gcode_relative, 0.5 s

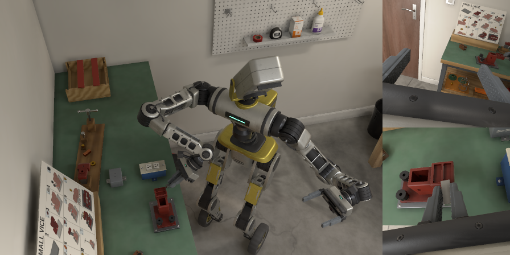R 428 -130 115, 63 -44 -64, -57 -82 0, 14. L 326 445 250, 82 -57 -7, -58 -81 -4, 110. Base. Camera 1241 494 1497, -59 -38 -71, -55 84 0

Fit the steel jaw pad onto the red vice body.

T1 G91 G1 X41.8 Y-13.7 Z-1.4 A0.0 B0.0 C-5.4 S0.0
